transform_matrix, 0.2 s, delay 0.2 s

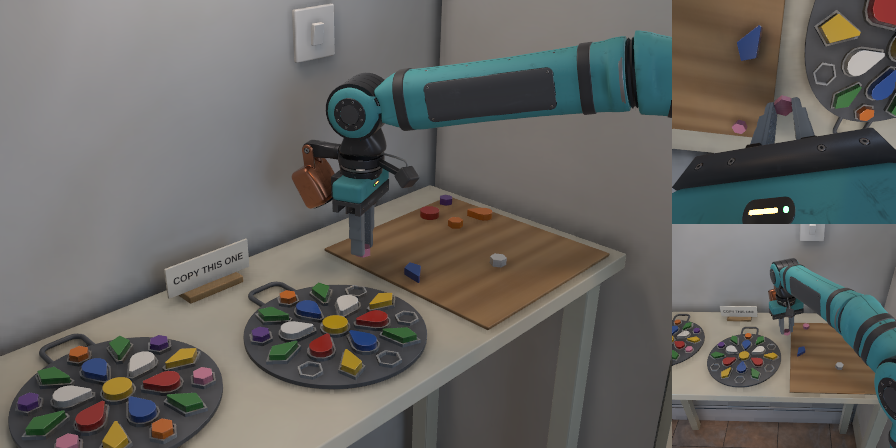R 734 306 60, 0 -1 -100, -37 93 -1, 22. Camera -45 1062 597, 67 -61 -42, -68 -74 -2
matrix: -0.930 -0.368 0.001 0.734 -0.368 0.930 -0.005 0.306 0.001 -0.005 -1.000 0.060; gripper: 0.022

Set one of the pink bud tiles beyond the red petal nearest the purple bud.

matrix: -1.000 0.018 -0.002 0.667 0.018 1.000 -0.002 0.416 0.002 -0.002 -1.000 0.062; gripper: 0.000
